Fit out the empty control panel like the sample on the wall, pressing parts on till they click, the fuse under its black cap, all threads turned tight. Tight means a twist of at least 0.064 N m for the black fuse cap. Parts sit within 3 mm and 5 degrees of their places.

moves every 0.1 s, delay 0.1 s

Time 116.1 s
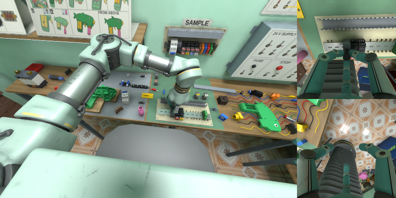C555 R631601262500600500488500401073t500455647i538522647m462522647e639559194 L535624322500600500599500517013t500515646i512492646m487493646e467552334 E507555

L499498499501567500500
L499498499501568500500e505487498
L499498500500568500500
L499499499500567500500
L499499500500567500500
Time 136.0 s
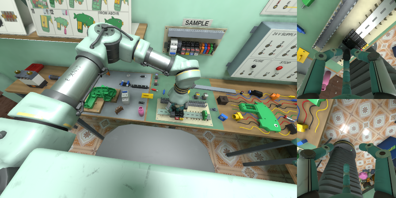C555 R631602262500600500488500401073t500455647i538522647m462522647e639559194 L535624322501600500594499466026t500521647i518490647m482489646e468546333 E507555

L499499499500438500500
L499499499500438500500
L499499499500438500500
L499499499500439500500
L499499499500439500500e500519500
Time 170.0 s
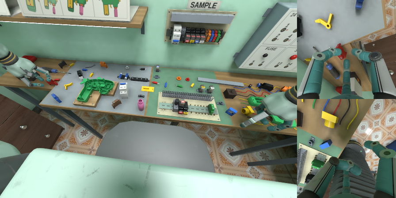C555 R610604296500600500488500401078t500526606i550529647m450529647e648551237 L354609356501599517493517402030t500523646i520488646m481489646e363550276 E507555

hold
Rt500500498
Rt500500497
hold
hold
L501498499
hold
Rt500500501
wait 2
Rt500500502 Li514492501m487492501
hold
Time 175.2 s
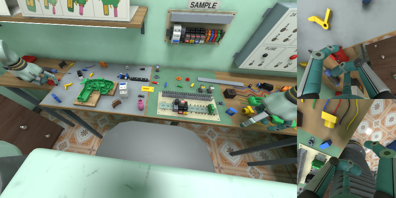C555 R610604296500600500488500401078t500526606i550529647m450529647e648551237 L354618359502598518494518402045t500473606i529487649m470486650e364552279 E507555

Rt500500501
Rt500500498
hold
hold
L500493498
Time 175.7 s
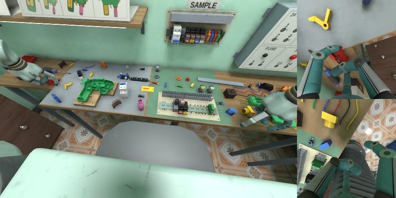C555 R610604296500600500488500401078t500526605i550529647m450529647e648551237 L354618359502598518494518402045t500473606i529487650m470486650e364552279 E507555

L501483497
L505468495
L513459492500501500500
Rt500500501 L532460489500504500500
L550467487499507500500e498492492
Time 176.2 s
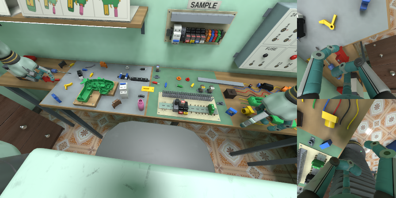C555 R610604296500600500488500401078t500526605i550529647m450529647e648551237 L359606357502598518492518402045t500473606i529487650m470487650e363550275 E507555

L563476486498509500500e500492497
Rt500500502 L568482487498510501500e502491503
L569487487498511500500
Rt500500501 L570489487498512500500
Rt500500498 L569491487498513500500
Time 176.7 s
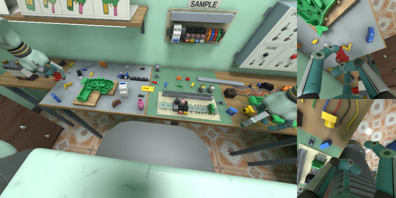C555 R610604296500600500488500401078t500526608i550529647m450529647e648551237 L388597351503599516477516404045t500473606i529487650m470487650e363546276 E507555

Rt500500497 L569494487498514500500
L569495488498515499500
L568496488497516499500e516485529
L568496488497516499500e519483532
L567496487498516500500e523484535
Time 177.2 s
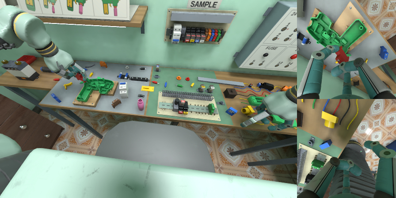C555 R610604296500600500488500401078t500526605i550529647m450529647e648551237 L416595346506599511457513411045t500473606i529487650m470487650e367542284 E507555

Rt500500501 L567496487498517499500e525497539
L567497487498517499500e528510543
L567497488498518499500e533519547
Rt500500502 L567497488498518498500e538519547
L567497488498518498500e543516546
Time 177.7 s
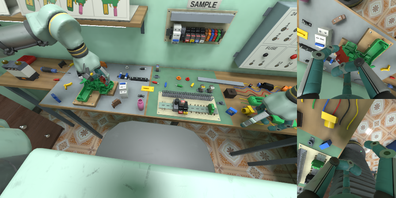C555 R610604296500600500488500401078t500526606i550529647m450529647e648551237 L450594340508599506433510426045t500473606i529487650m470487650e382543306 E507555

Rt500500502 L567496487498518498500e548511544
L567497487498518498500
Rt500500498 L566497488498518498500
Rt500499497 L566498488498518498500
L567498488499518497500
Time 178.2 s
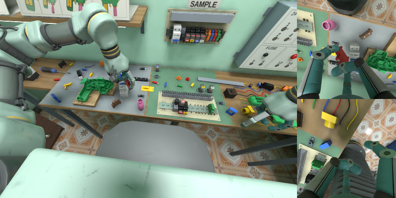C555 R610604296500600500488500401078t500526607i550529647m450529647e647551237 L477593336511599500417509445045t500473606i529487650m470487650e400545321 E507555

L567497488499517497500
L567497488499517497500
L566497489499517497500
L566497488499517497500
L566497488500516497500
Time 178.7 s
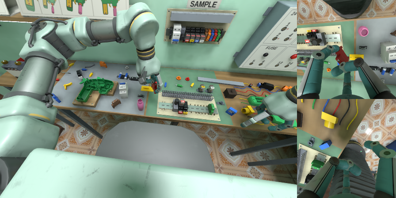C555 R610604296500600500488500401078t500525605i550529647m450529647e647551237 L511593330514599494405512472045t500473606i529487650m470487650e433545334 E507555

Rt500501501 L567497488500515496500
L568499488500514496500
Rt500501502 L567502487499513497500
Rt500500502 L567505486500512497500
L567507486500511498500
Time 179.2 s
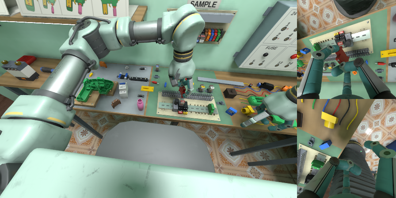C555 R610604296500600500488500401078t500526607i550529647m450529647e647551237 L542593325516598489401515493045t500473606i529487650m470487650e463545334 E507555

Rt500500498 L565510486500511498500
Rt500500497 L562512486500510498500
L553513488500508498500
L542513490500506498500
L525514494
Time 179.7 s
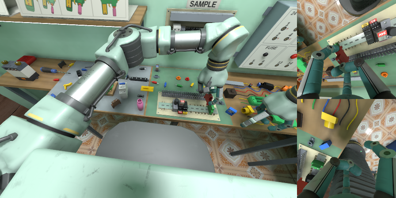C555 R610604296500600500488500401078t500526605i550529647m450529647e647551237 L567598320516598486402517507045t500473606i529487650m470487650e485547327 E507555

L511515497
Rt500500501 L501510499
L499504500501500499500
L498499499
Rt500500502
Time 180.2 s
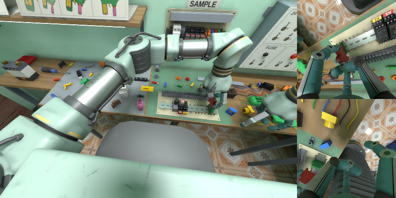C555 R610604296500600500488500401078t500526605i550529647m450529647e647551237 L572603319517598487402518509045t500473606i529487650m470487650e491550324 E507555

hold
Rt500500502
hold
Rt500500498
Rt500500497
L498499499
L497499499
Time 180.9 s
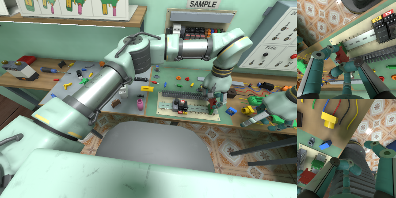C555 R610604296500600500488500401078t500526605i550529647m450529647e647551237 L572603319517598487402518509045t500473606i529487650m470487650e491550325 E507555

hold
hold
Rt500500501
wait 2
Rt500500502 L500499498501500502500
L500502497502499503500
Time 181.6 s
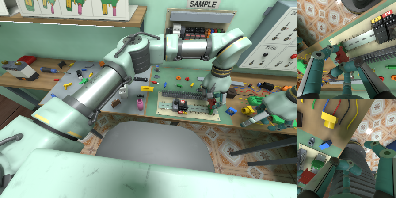C555 R610604296500600500488500401078t500526606i550529647m450529647e647551237 L571603319517598487402518509045t500473606i529487650m470487650e491550325 E507555

Rt500500502 L500514497
L499526498
Rt500500498 L499523499
Rt500499497 L499512499
hold
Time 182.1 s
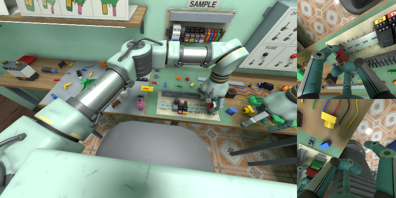C555 R610604296500600500488500401078t500526607i550529647m450529647e647551237 L571611318514598488402515508045t500473606i529487650m470487650e492554324 E507555

hold
hold
hold
hold
Rt500501501 L498499500
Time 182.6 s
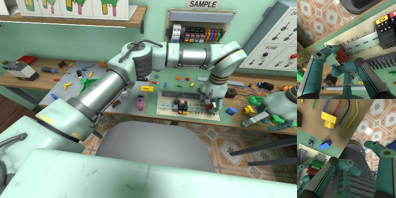C555 R610604296500600500488500401078t500525605i550529647m450529647e647551237 L572611318514598488402515508045t500473606i529487650m470487650e492554324 E507555

L498500500499501500500
L498503500
Rt500500502 L499505500
L499505499
L499504499
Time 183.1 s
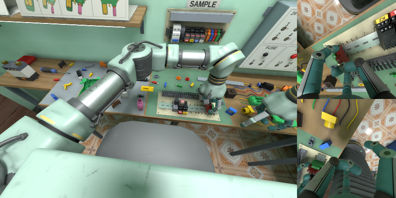C555 R610604296500600500488500401078t500526607i550529647m450529647e647551237 L571613319514598487402515509045t500473606i529487650m470487650e492556324 E507555

Rt500500498 L499502498
Rt500500497 L498501497501500500500
L498500496504500499500
L498500496507500499500
L499501497508500499500
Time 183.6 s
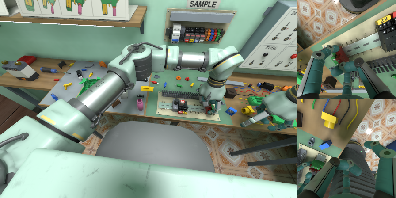C555 R610604296500600500488500401078t500526605i550529647m450529647e647551237 L571615318515599491402516510045t500473606i529487650m470487650e492556324 E507555

L499501497507500499500
Rt500500501
hold
hold
Rt500500502
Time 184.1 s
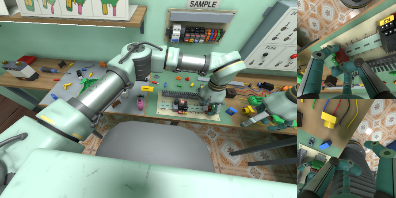C555 R610604296500600500488500401078t500526606i550529647m450529647e647551237 L571615317516599497402516511045t500473606i529487650m470487650e492556324 E507555

hold
Rt500500502
hold
Rt500500498
Rt500500497 L499501499
L498504499
L498506499
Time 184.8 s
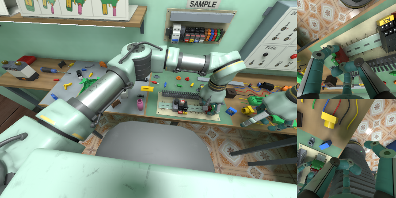C555 R610604296500600500488500401078t500526605i550529647m450529647e647551237 L571616318516599497402516511045t500473606i529487650m470487650e492556324 E507555

L498507499
L499509499
L499511499
Rt500500501 L498512499
L498512499
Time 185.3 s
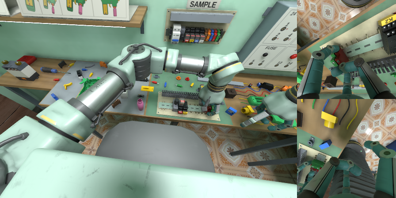C555 R610604296500600500488500401078t500526605i550529647m450529647e647551237 L572617318517599497402517511045t500473606i529488650m471487649e492557325 E507555

Rt500500502 L498512499
L498513499
Rt500500502 L498513499t500500501
Rt500500501 L498514499
Rt500500498 L499499499500500501500t500501504
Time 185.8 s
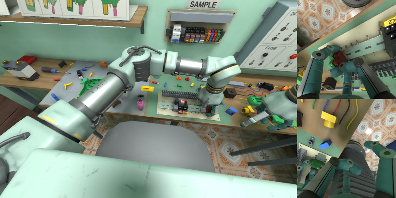C554 R610604296500600500488500401078t500526608i550529647m450529647e647551238 L572619318517598498402518511045t500472604i529488649m471487649e492559325 E507555

Lt500502505
Lt500502505
Lt500500501
L499501499
hold
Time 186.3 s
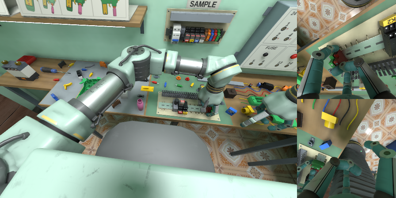C555 R610604296500600500488500401078t500526605i550529647m450529647e647551237 L572618318517599497402517511045t500473607i530487650m471487650e491558325 E507555

L499501499500500501500t500500499i512493500m488493500
Rt500500501 Lt500500498i515491500m485491500
Lt500500497i515491500m485491500
Li509495499
Rt500500502 Lt500501500i499501500m501501500
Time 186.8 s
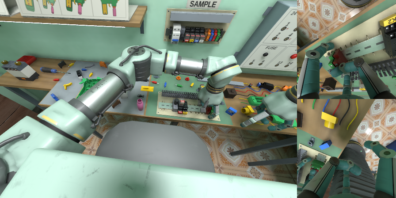C555 R610604296500600500488500401078t500526606i550529647m450529647e647551237 L571619318516599497402516511067t500473603i544479650m457478650e491558324 E507555

Li495503500m505503500
Rt500500501 Lt500501500m506504500
Rt500500498 Li496502500
Rt500500497 Lt500501501
Lt500500503m502501500
Lm503502500
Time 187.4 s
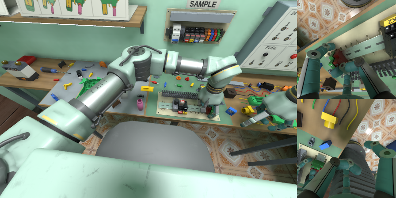C555 R610604296500600500488500401078t500526605i550529647m450529647e647551237 L571619318516599497402516511059t500474604i539482650m461481650e491558324 E507555

Lt500499502m504502500
Lt500499503m501501500
Lt500499501m499500500
Rt500500501 L500495499t500499500m498499500
L500484499t500500499
Rt500500502 L492471500500499500500t500501500m499499500
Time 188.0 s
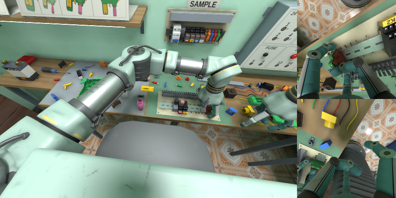C555 R610604296500600500488500401078t500526605i550529647m450529647e647551237 L571618318516599497402516511058t500472606i538482650m463482650e492557324 E507555

L477461501500498500500i499498498m500498498
Rt500500502 L457460504500496499500i499497498m500497498
Rt500500501 L440465506500495499500i500497498m500497498
Rt500500498 L428474508499493499500
L422480507498492500500i500499499m499499499
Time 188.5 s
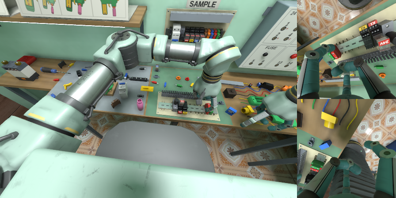C555 R610604296500600500488500401078t500526608i550529647m450529647e647551237 L556603320517598499402518506059t500473606i537479648m463479648e473547332 E507555

L421486506498491500500
L420490505498491500500
L420494504498490501500
L420498503498489501500
L420500503498488502500
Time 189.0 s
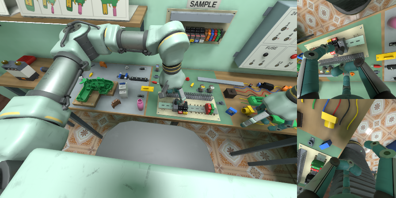C555 R610604296500600500488500401078t500526605i550529647m450529647e647551237 L521598322518598499402518491059t500473606i537479647m462479647e438547334 E507555

Rt500500501 L420501503498488502500
L420499503499488502500
L421499503499487502500
Rt500500502 L421499503499487501500
L421499503498487501500
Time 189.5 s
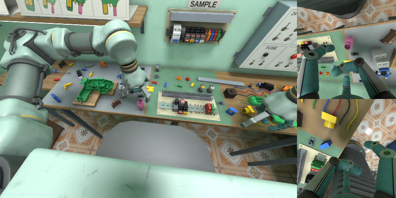C555 R610604296500600500488500401078t500526606i550529647m450529647e647551236 L486598324517599501405516472059t500473606i537479647m462479647e403549323 E507555

Rt500500501 L421500503499487501500
Rt500500498 L421500502499487501500
Rt500500497 L422500502500487501500
L421499501501487501500
L421499501501487501500
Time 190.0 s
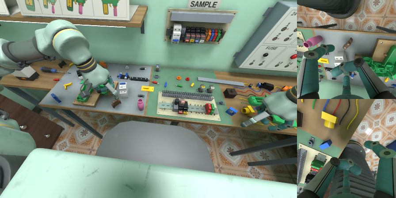C555 R610604296500600500488500401078t500526605i550529647m450529647e648551237 L450598326516599503413515453059t500473606i537479647m462479647e374551296 E507555

L421500501502487501500
L422501501502487501500
Rt500500501 L422502501502488501500
L421502501502489501500
L421503501502490501500
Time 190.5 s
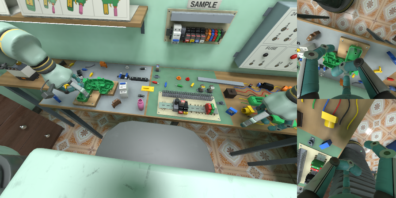C555 R610604296500600500488500401078t500526605i550529647m450529647e648551237 L418599327515599508423516439059t500473606i537479647m462479647e362553272 E507555

Rt500500502 L423505501502491502500
L427508501501492502500
Rt500500502 L435510502501493502500e497504478
L446512502501494501500
Rt500500498 L460512501501495501500
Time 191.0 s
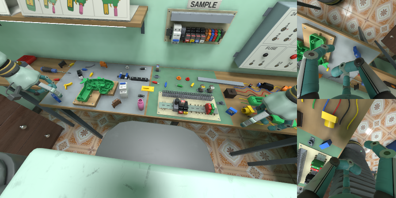C555 R610603296500600500488500401078t500526608i550529647m450529647e648551237 L382602328512599512432517429059t500473606i537479647m462479647e358554253 E507555

Rt500499497 L475511501
L487509500
L496505500
hold
hold
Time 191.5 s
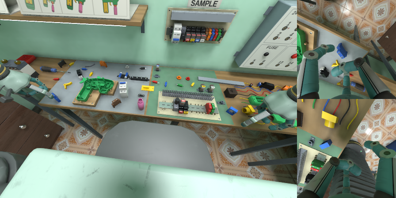C555 R610603296500600500488500401078t500525605i550529647m450529647e648551237 L373606328511599513435517426059t500473606i537479647m462479647e358554251 E507555

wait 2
Rt500501501
hold
Rt500501502 L502499500
Rt500500502
hold
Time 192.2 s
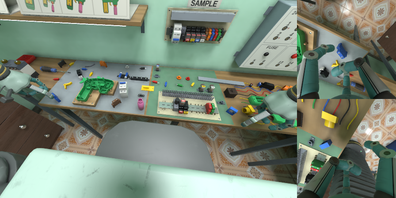C555 R610603296500600500488500401078t500526606i550529647m450529647e648551237 L373606329511599513435517426059t500473606i537479647m462479647e358554251 E507555

Rt500500498
Rt500500497
hold
L500504500
L500515502
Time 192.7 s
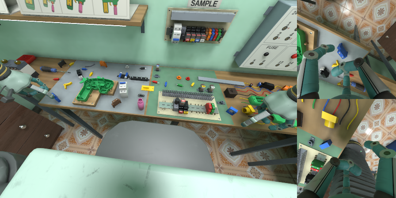C555 R610603296500600500488500401078t500526605i550529647m450529647e648551237 L373607329511599513434517426059t500473606i537479647m462479647e358554252 E507555

L501524504
Rt500500501 L501526504
L502520503
L501511501
Rt500500502
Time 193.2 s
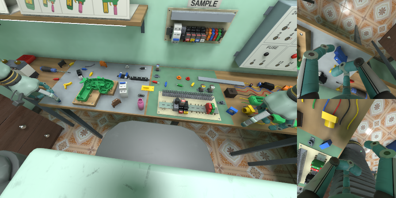C555 R610603296500600500488500401078t500526605i550529647m450529647e648551237 L374616330511599513435517426059t500473606i537479647m462479647e358554253 E507555

L501499499
Rt500500502
hold
Rt500500498 Li486508500m514507500
Rt500500497 Li487507500m513507500
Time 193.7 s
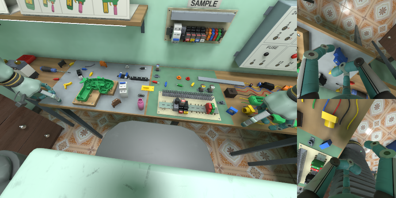C555 R610603296500600500488500401078t500526608i550529647m450529647e648551237 L374617331511599513435517426059t500473606i537479647m462479647e358554253 E507555

Li487507500m513507500
Li486507498m514507499
Li484507497m515506498
Li484505497m516505497
Rt500500501 Li485503497
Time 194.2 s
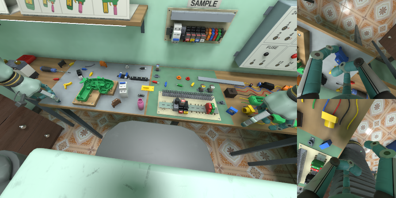C555 R610603296500600500488500401078t500526605i550529647m450529647e648551237 L374616331511599513434517426045t500473606i529487649m470486649e358554253 E507555

Li485502497
hold
Rt500500502
L500500499500500500500
Rt500500502
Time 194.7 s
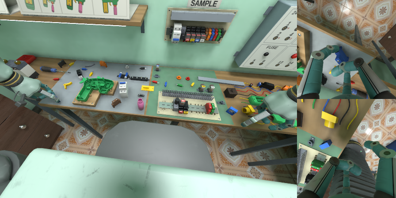C555 R610603296500600500488500401078t500526606i550529647m450529647e648551237 L374616331511599513434517426045t500473606i529487649m470486649e358554253 E507555

hold
Rt500500498
Rt500499497 L499497498
L499488498
L502476497
L508462496500501500500
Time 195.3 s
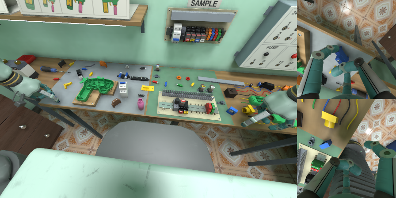C555 R610603296500600500488500401078t500525605i550529647m450529647e648551237 L374614330511599513435517426045t500473606i529487649m470487649e358554253 E507555

L521458494500503500500
L542463494500505499500
Rt500501501 L560472494499506499500
L570479495499507499500
L572483495499508500500
